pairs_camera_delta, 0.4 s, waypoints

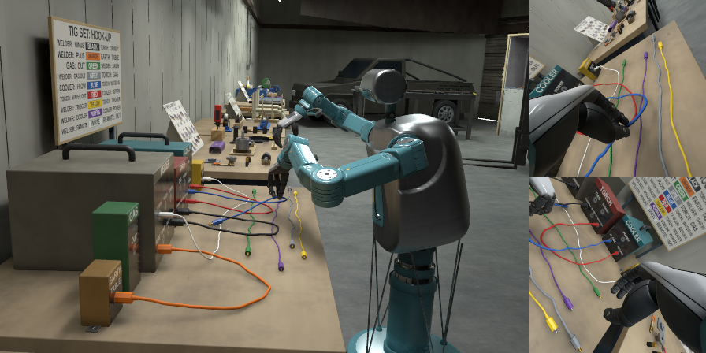R 87 -132 2123, -6 94 34, -97 2 -23, 30, tips 15 24 124, 23 69 125, 6 69 126. L 45 64 1836, -5 97 23, 56 22 -80, 1, tips 15 -34 125, 23 -49 125, 4 -49 126. Base. Camera 1324, 3 -98 -21

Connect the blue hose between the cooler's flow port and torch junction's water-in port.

R: position x=+0 y=+0 z=+0 rotation rx=-0.1 ry=-0.1 rz=+0.2 grip=-1 thumb thumb_x=+0 thumb_y=+0 thumb_z=+0 index index_x=+0 index_y=+0 index_z=+0 middle middle_x=+1 middle_y=-1 middle_z=+0 | L: position x=+40 y=+0 z=+51 rotation rx=+0.0 ry=+0.1 rz=-0.1 grip=-1 thumb thumb_x=+2 thumb_y=-22 thumb_z=-7 index index_x=-2 index_y=+6 index_z=-3 middle middle_x=+1 middle_y=+9 middle_z=-5 | base forward=+1 left=+0 turn_left=+0.0
